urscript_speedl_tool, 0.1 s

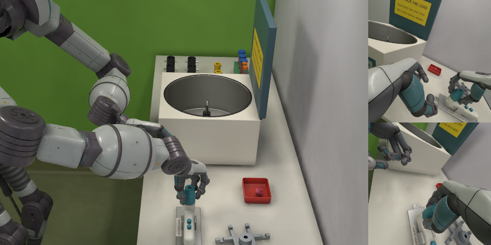R 47 1119 1367, -1 100 0, 67 1 74, 30, tips 21 29 153, 30 80 155, 6 80 154. L -46 1070 1499, 44 61 -66, -83 0 -56, 24, tips 24 -28 133, 25 -89 135, 9 -54 93. Base. Camera 1215, 1 53 85, 100 -3 0

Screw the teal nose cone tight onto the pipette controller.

speedl(in_tool([0.003, 0.004, 0.004, -0.02, 0.00, 0.72]), a=5) # right
rq_move(221) # right
set_thumb([0.000, 0.000, 0.000]) # right
set_index([0.000, 0.000, 0.000]) # right
set_middle([0.000, 0.000, 0.000]) # right
speedl(in_tool([0.000, 0.000, 0.000, 0.00, 0.00, 0.00]), a=5) # left
rq_move(204) # left
set_thumb([0.000, 0.000, 0.000]) # left
set_index([0.000, 0.000, 0.000]) # left
set_middle([0.000, 0.000, 0.000]) # left
set_base([0.000, 0.000, 0.00])
